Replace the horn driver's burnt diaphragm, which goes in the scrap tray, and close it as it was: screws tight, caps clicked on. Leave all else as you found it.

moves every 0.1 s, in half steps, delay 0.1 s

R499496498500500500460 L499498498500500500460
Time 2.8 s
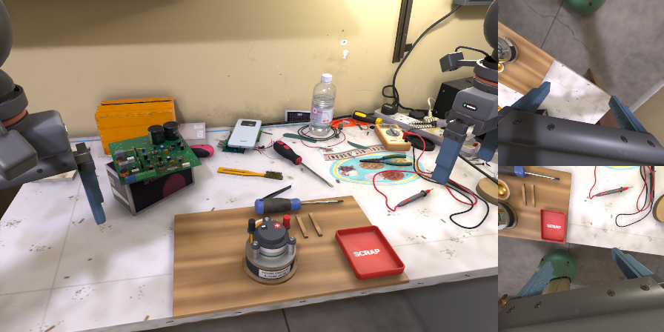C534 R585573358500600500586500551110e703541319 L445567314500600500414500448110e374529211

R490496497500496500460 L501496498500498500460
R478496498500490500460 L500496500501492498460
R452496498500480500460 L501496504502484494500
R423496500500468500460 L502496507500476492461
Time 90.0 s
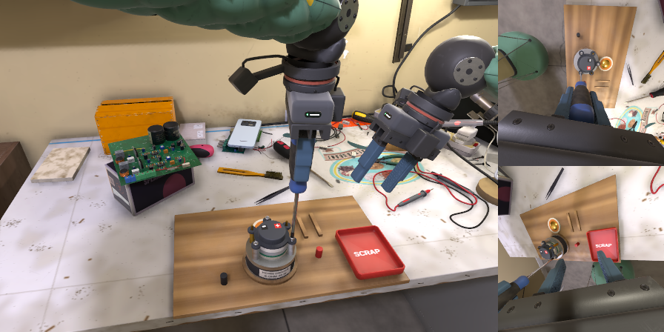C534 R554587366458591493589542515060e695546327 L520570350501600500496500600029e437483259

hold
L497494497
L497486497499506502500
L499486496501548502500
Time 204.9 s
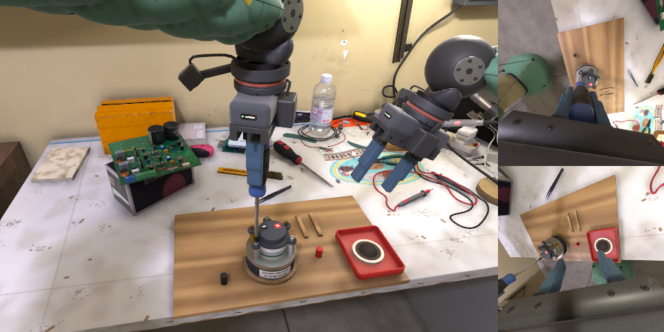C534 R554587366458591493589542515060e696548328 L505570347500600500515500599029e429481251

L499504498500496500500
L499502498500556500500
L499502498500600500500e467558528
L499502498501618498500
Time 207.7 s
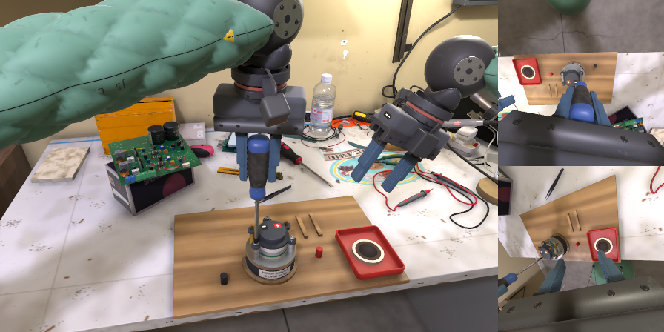C534 R554587366458591493589542515060e696548328 L505571348500600500400500509029e409533266

L499498498
L499492498
L499486498500482500500
L499486496500440500500e508480500
L499492496500404500500e509472498
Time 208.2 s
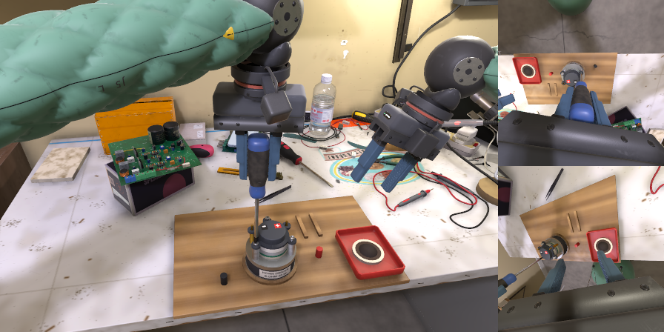C534 R554587366458591493589542515060e696548328 L505570348500600500400500503029e409532266

L499494496500388500500e509472498
L499496498500390500500
L499496498500386500500
L499498498502386499500e509472497
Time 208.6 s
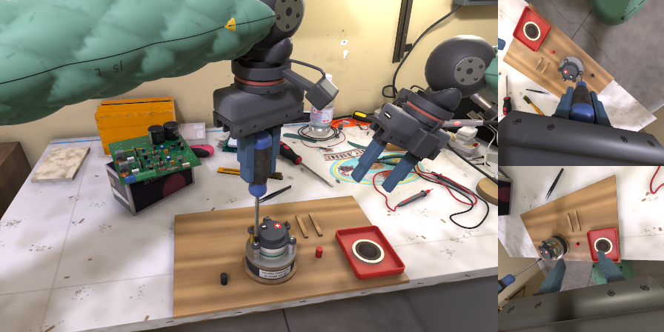C534 R554587366458591493589542515060e696548328 L505569347500600500426499433029e410525264

L499496498502388501500
L501496496500388500500
L501496496500388500500e516468496
L499496498500390500500
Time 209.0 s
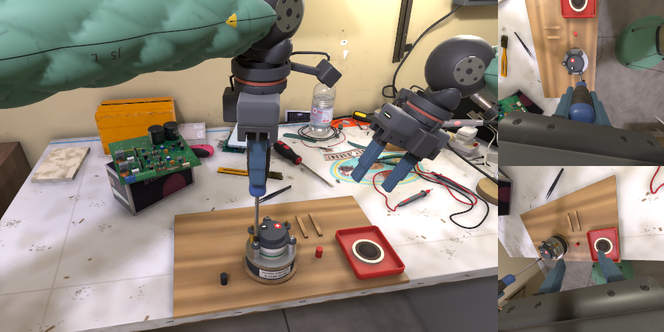C534 R554587366458591493589542515060e696548328 L505569347500600500504500400029e412517262

L499494498502388501500
L501496498502388501500e518464497
L501498498500388500500
L499496496500388500500e523460494
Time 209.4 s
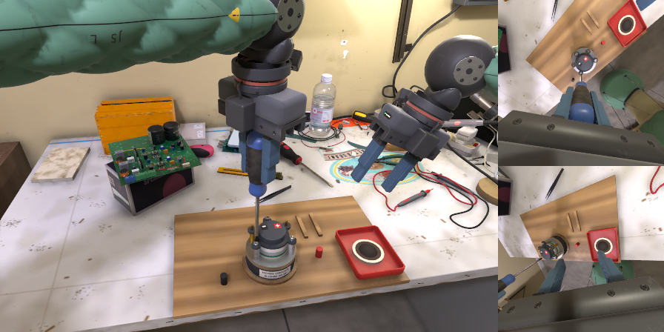C534 R554587366458591493589542515060e696548328 L505569348500600500577500436029e414508259

L499496498502388501500
L499494498502386501500
L499496496500386500500e530458496
L499496498500384500500
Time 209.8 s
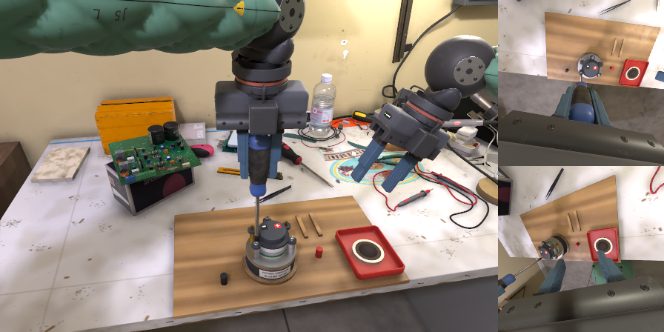C534 R554587366458591493589542515060e696548328 L505569347500600500599500516029e418498256

L501496498502382501500
L499500498502384501500e542454494
L499500498500384500500
L499502498501382498500
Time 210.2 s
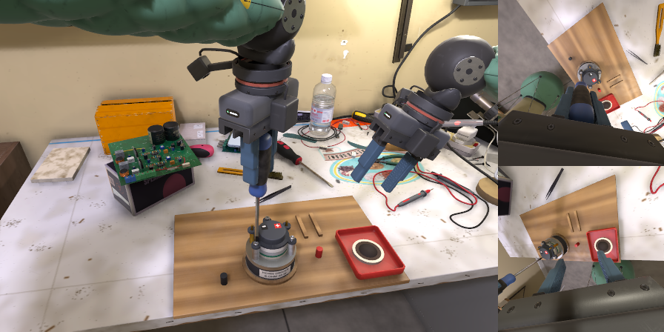C534 R554587366458591493589542515060e696548328 L505570348500600500550500586029e425486252

L499504498500408500500
L499504498500458500500
L499502498500514500500e502514515
L499502498500568500500
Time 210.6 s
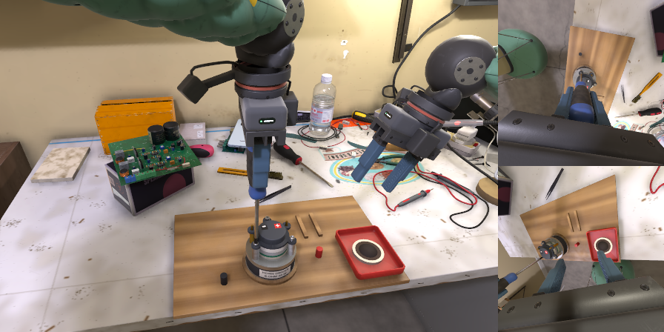C534 R555587366458591493589542515060e695548328 L505571348500600500489500599029e432478250

L499502498500602500500
L499502498501614498500
L499502496501614498500
L499504496501612498500e471562529
